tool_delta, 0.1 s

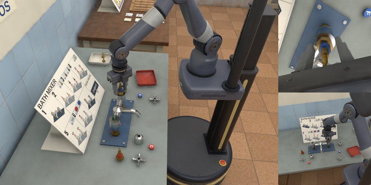R -74 782 901, 0 100 0, 77 0 64, 45. Base. Camera 1732, 1 66 75, 100 -2 0

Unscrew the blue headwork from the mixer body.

R499500500500500557500 B500500500
